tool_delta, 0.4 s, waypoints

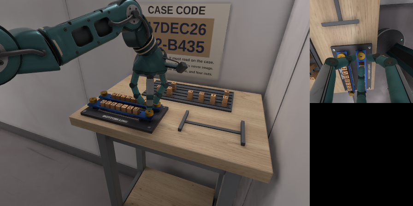R -21 271 483, -5 100 -3, -83 -6 -55, 31, tips 0 -24 153, 21 12 152, -21 12 153. Base. Camera 354, -1 50 87, 100 1 0

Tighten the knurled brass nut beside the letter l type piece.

R501499508500500498501t500500500i500500500m500500500 B500500500
